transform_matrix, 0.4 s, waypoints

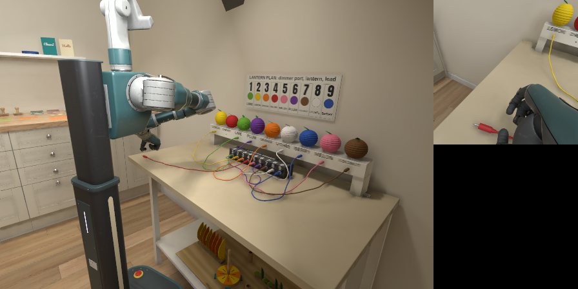R 326 186 52, 9 44 -89, 98 -21 -1, 14, tips 17 26 106, 17 67 108, 6 43 74, -10 41 66, -21 39 59. Base. Camera -511 -707 442, 84 47 -29, 49 -87 2
matrix: 0.195 0.977 0.088 0.326 0.873 -0.214 0.439 0.186 0.447 -0.009 -0.894 0.052; gripper: 0.014; thumb: 0.017 0.026 0.106; index: 0.017 0.067 0.108; middle: 0.006 0.043 0.074; ring: -0.010 0.041 0.066; little: -0.021 0.039 0.059
base: 0.000 0.000 0.000

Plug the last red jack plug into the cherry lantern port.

matrix: 0.136 0.988 0.071 0.316 0.883 -0.154 0.444 0.197 0.450 0.002 -0.893 0.039; ring: -0.010 0.040 0.066
